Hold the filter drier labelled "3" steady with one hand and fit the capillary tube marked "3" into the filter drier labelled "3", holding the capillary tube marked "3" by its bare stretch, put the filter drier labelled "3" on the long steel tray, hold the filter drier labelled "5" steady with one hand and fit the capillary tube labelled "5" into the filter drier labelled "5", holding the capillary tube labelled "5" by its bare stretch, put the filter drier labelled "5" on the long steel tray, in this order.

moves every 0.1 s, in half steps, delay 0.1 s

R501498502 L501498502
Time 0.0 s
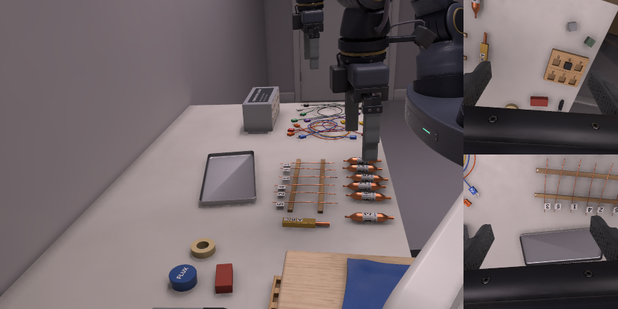C524 R547557521500600500496500400110e608471562 L547565406500600500496500400110e616474424

R502502501 L502502501
R502512501e498512499 L502510501e498512499
R504524501e500526500 L502524501e500526500
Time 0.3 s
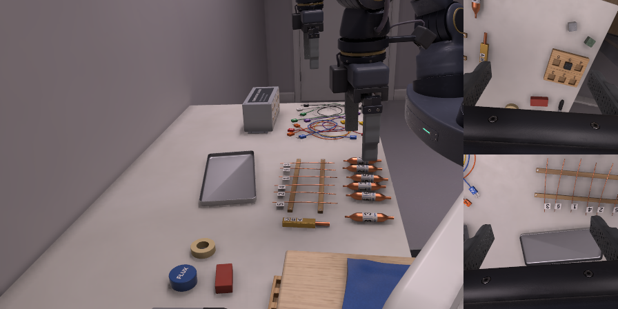C524 R547557521500600500496500400110e608471562 L547565406500600500496500400110e616474424

R503536503e500540500 L503536503e500540500
R501546502e498546499 L501544502e498546499
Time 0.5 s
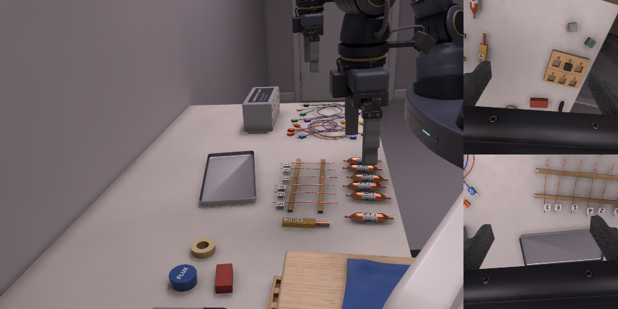C524 R547560521500600500496500400110e608475562 L547568406500600500496500400110e616478424

R501554502e496548499 L501552502e496546499
R502550501e496546499 L502550501e496546499
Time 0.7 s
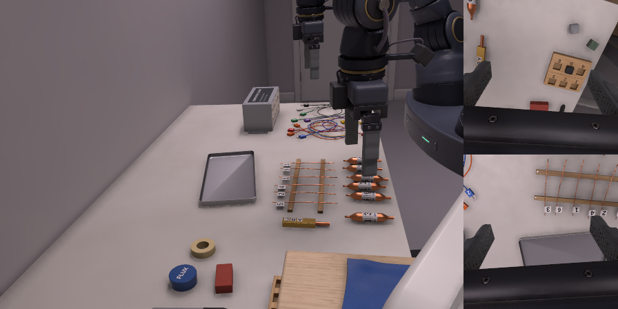C524 R547566521500600500496500400110e607480562 L547574406500600500496500400110e615483424

R502544501e498544499 L504544501e498544499
R502540501e500542500 L502540501e500542500
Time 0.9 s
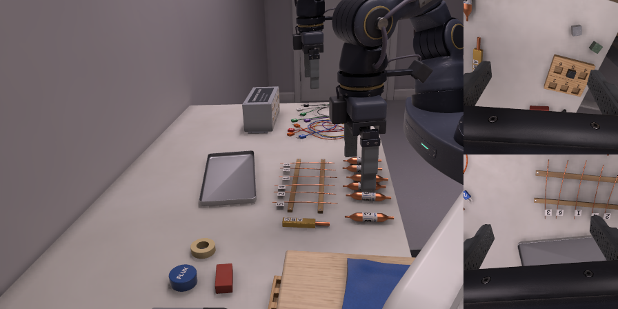C524 R547571521500600500496500400110e607485562 L547579406500600500496500400110e615488424

R501542502e500542500 L501540502e498542499
R501542502e500544500 L501542502e498544499
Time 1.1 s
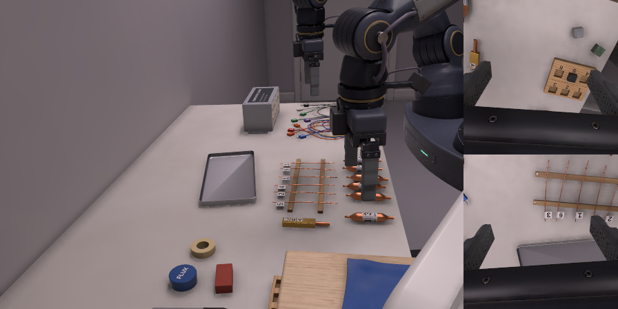C524 R547575521500600500496500400110e607489562 L547584406500600500496500400110e615492424

R502542501e500544500 L501542502e500544500
R504542501e500544500 L502542501e500544500
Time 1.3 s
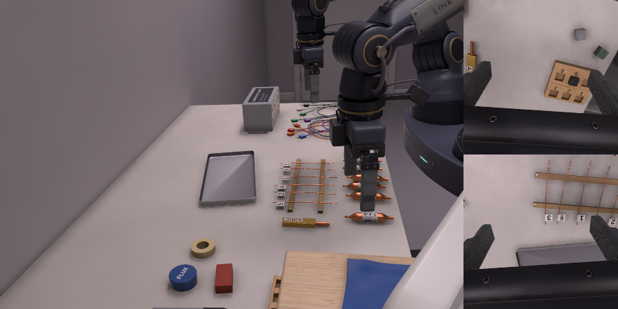C524 R547580521500600500496500400110e607494562 L547588406500600500496500400110e615497424

R502540501e500542500 L502538501e500542500
R501538502e500542500 L502538501e500542500
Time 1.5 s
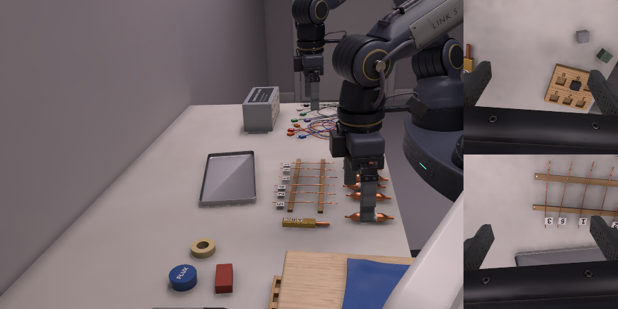C524 R547585521500600500496500400110e607498562 L547593406500600500496500400110e615501424

R501540502e500544500 L501540502e500544500
R501542502e500544500 L501540502e499544502
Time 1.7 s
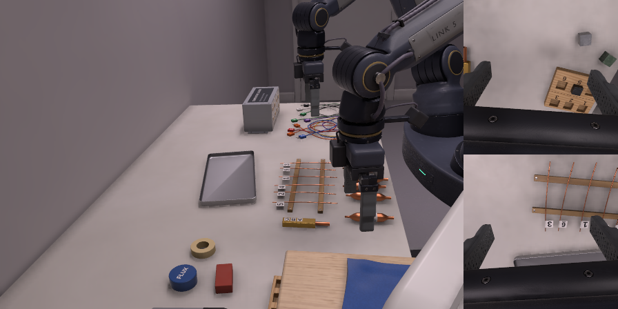C524 R547589521500600500496500400110e607503562 L547597406500600500496500400110e615506424

R502542501e500544500 L502540501e499544502
R502538501e500544500 L502536501e500542500
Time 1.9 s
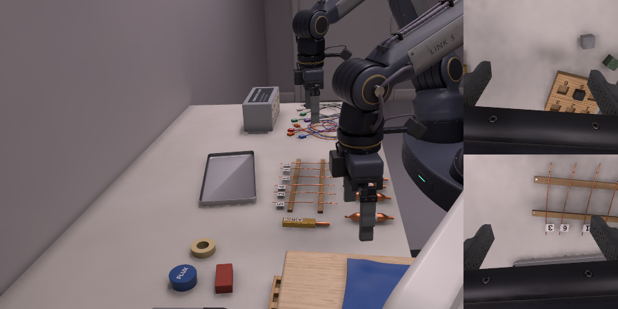C524 R547594521500600500496500400110e607507562 L547602406500600500496500400110e615510424

R502530501e502542501 L502530501e504540501
R501520502e502530501 L501518502e504530501
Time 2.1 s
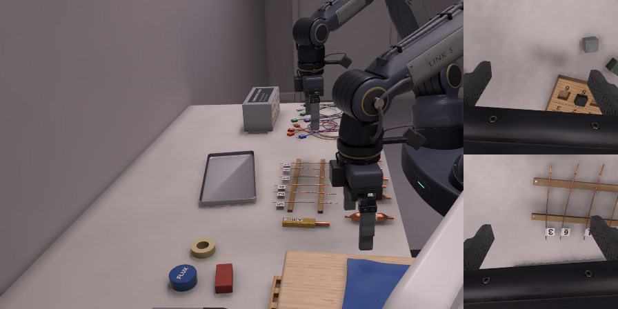C524 R547597521500600500496500400110e607511562 L547605406500600500496500400110e616514424

L501506502
hold
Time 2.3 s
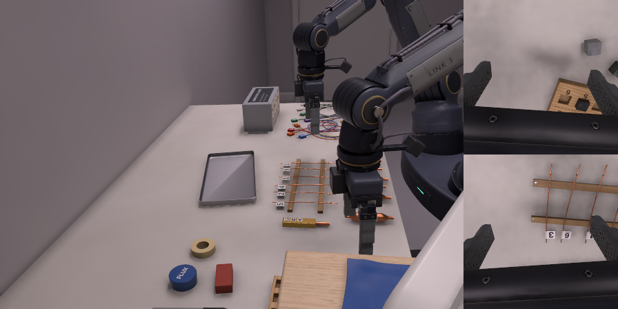C524 R547599521500600500496500400110e608513562 L547607406500600500496500400110e616516424

L502500501
hold
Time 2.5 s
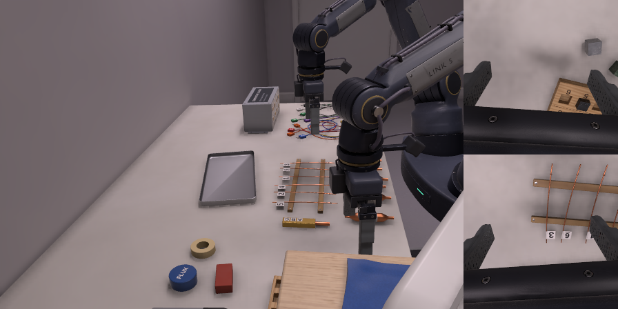C524 R547599521500600500496500400110e608513562 L547607406500600500496500400110e616516424

R502500501
R502502501499500502479 L505500505499500502482
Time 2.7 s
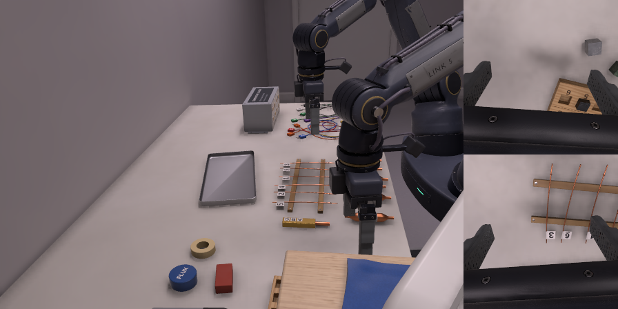C524 R547599521500600500496500400110e608513562 L547607406500600500496500400110e616516424

R505506497501502504500 L509500513499502504500
R507516496500504508460 L517502528500502506464
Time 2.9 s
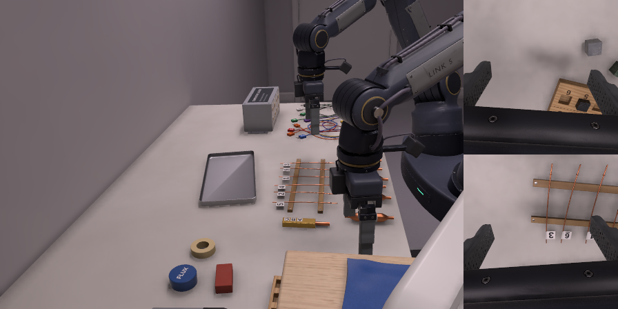C524 R547599521499600500496500400110e608513562 L547607407500600500496500400110e617516425

R513528491500508515460 L529504547501504513500
R515538490502512521460 L540506565502508517460
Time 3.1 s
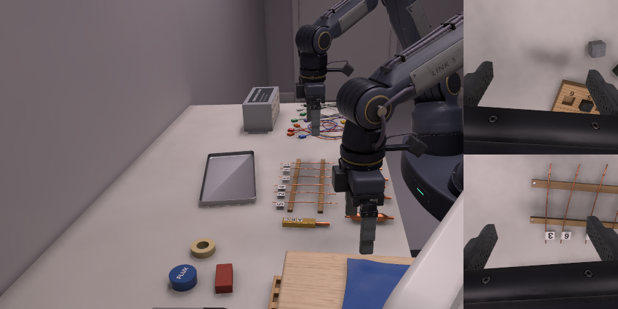C524 R548602520496600500494500400087e609512562 L549608410497600500495500400092e621514426

R516542486502512523465 L549506578502510521472
R514540487502510521460 L553508585504510522468
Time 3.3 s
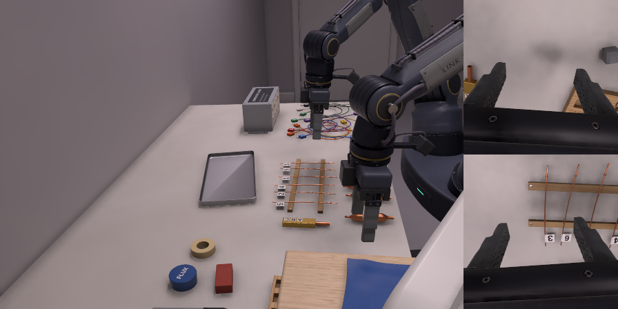C524 R549606519488599502490501401058e612511560 L553609417490599501492500400063e629511428

R510530492502508517473 L554510589504510524500
R508516494501506511500 L553510585502508521494
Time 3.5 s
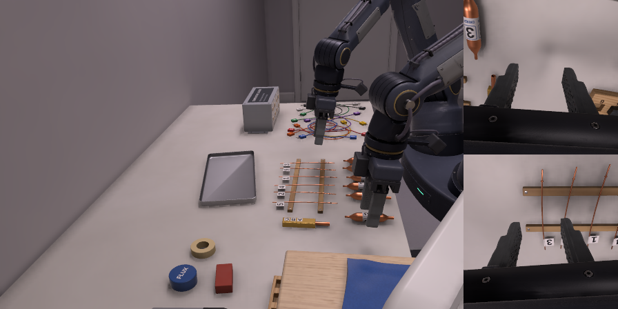C524 R550610517481598503486500401030e613511558 L559610426482598503488501401038e638510430

R505506497 L549508580503508519500
L541506569504508518500
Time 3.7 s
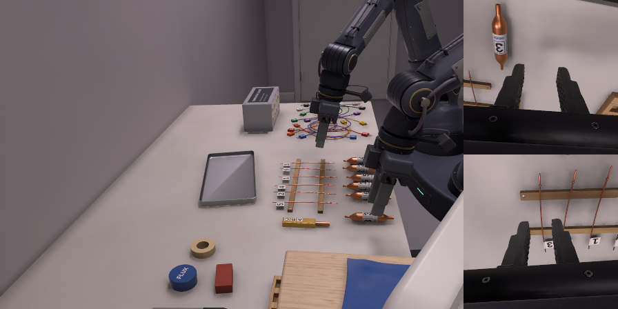C524 R551612517478597504484500401024e613511557 L564611435474597504485500401036e645510431

R501500502 L531504548503506513500
L521502531502504509500
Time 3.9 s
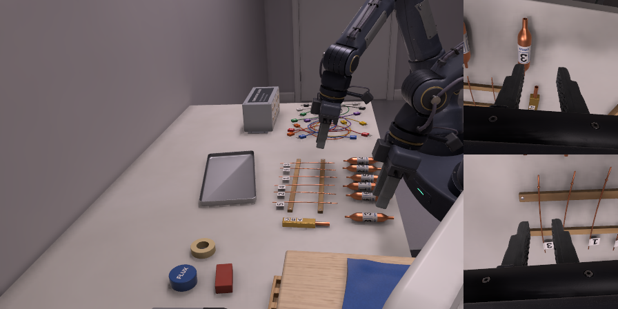C524 R551612517478597504484500401024e613511557 L568612442468595506483500402036e650510432

L510500515
hold
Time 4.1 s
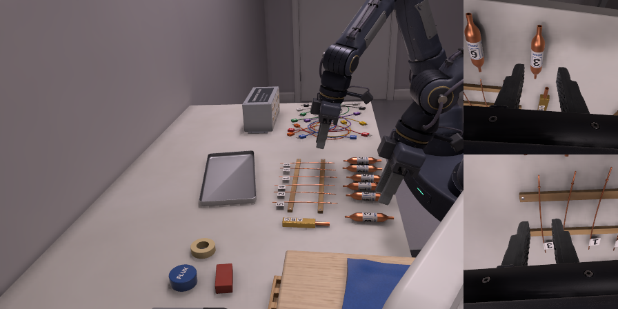C524 R551612517478597504484500401024e613511557 L570612444466594506482500402036e652510432

hold
hold
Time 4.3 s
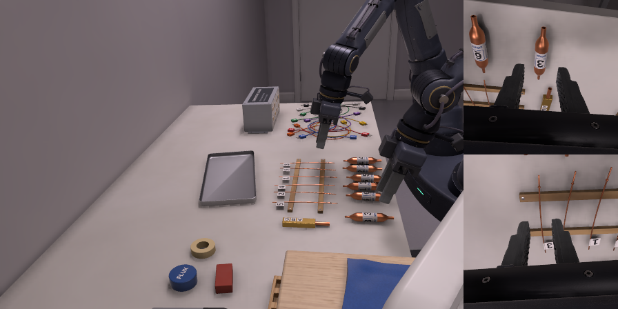C524 R551612517478597504484500401024e613511557 L570612444466594507482500402036e652510432

hold
L502498501
R503498503 L502496501
hold
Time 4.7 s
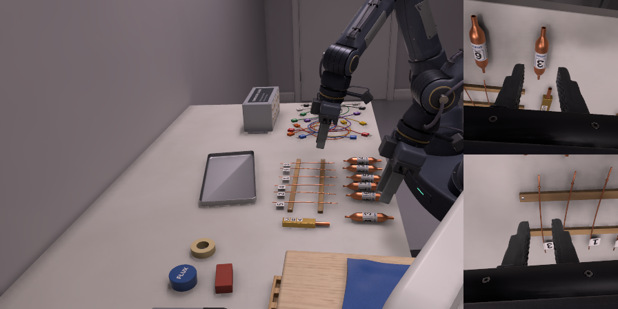C524 R551612517478597504484500401024e613511557 L570612444466594507482500402036e652510432

hold
hold
R500510500 L497508503
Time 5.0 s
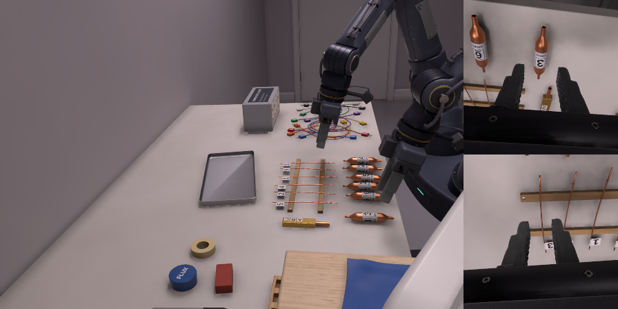C524 R551612517478597504484500401024e613511557 L570612444466594507482500402036e652510432

R496522501500502500500 L490520506
R493538502500504500500 L480536505
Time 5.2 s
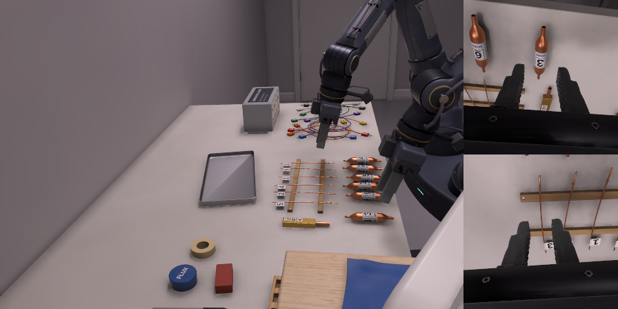C524 R551613517478597504484500401024e612511556 L569613444466594506482500402036e649510432

R491548504499506502500 L474546503
R493550502 L478548504
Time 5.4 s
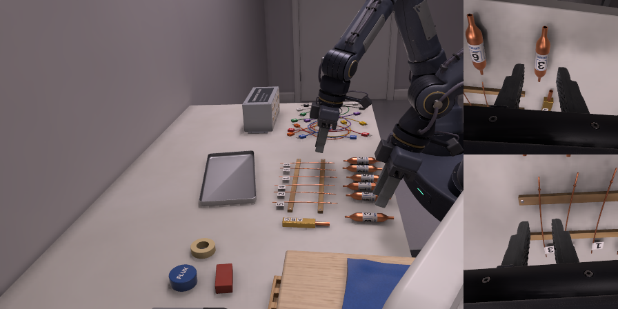C524 R550617517478597504483500402024e609512554 L567617445466594507482500402036e642510430

R496540501 L486538505
R498528501 L495526503
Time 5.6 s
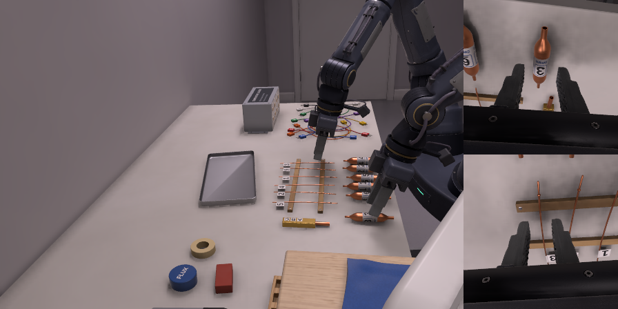C524 R549623517478597505481500402024e607514551 L564622445467594507482500402036e636510429

R498516501 L498516501
R499506502
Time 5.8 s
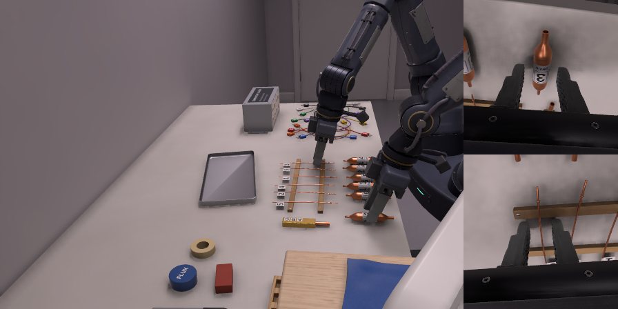C524 R549625517478597504481500402024e606515550 L564625445466594507482500402036e633511429

hold
hold
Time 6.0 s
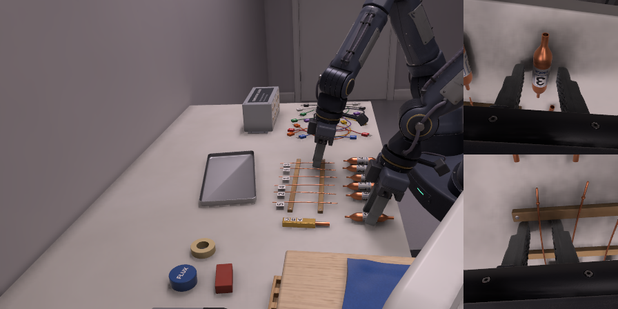C524 R548626517478597504481500402024e606515550 L564625445466594507482500402036e633511429

R502498501500500500476 L502500501500500500464
hold
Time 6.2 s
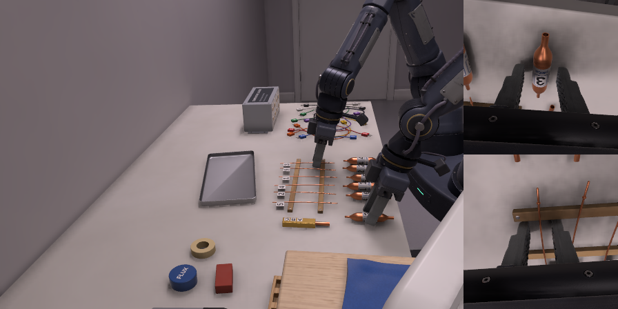C524 R548626517478597505481500402024e606515550 L564625445466594507482500402036e633511429

hold
hold
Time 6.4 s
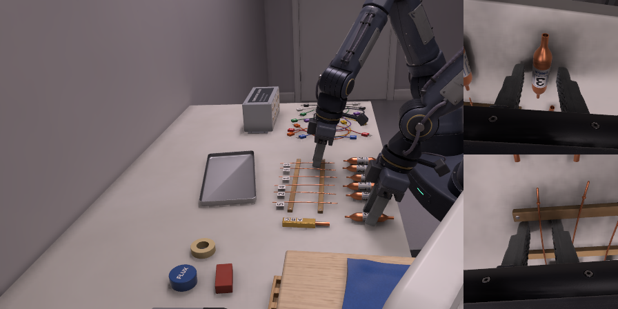C524 R549626517478597505481500402019e606515550 L564625445466594507482500402036e633511429

L501498502
hold
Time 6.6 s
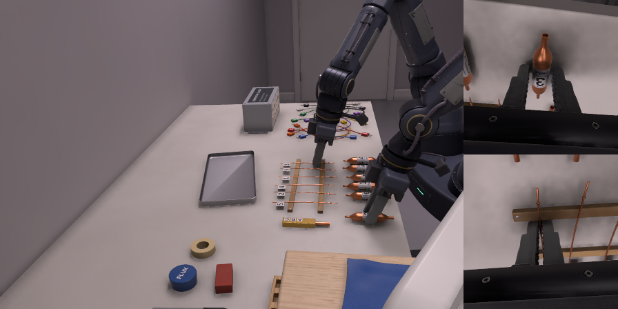C524 R549626517478597505481500402001e606515550 L564625445466594507482500402018e633511429

hold
hold
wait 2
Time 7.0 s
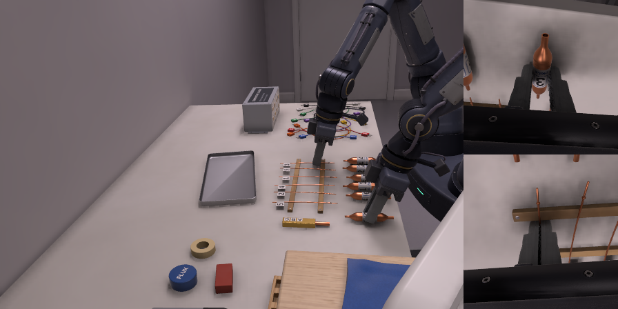C524 R549626517478597505481500402001e606515550 L564625445466594507482500402018e633511429

R502490501 L502488501
R500478500498502499500 L500478500
R494464492496504501500 L494466500501504498500
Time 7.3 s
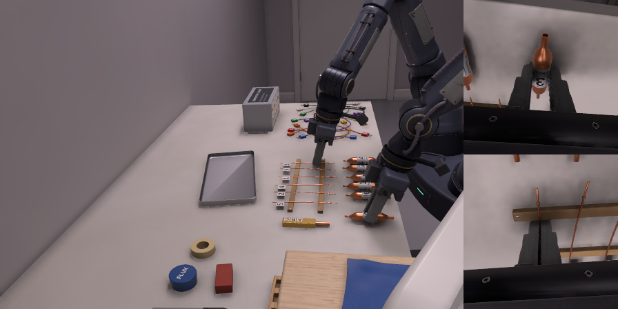C524 R549625517478597505481500402001e607514551 L564624445466594507482500402018e635510429

R486460482495510505500 L487460503503510497500
R475462464490516508500 L476462504510518494500
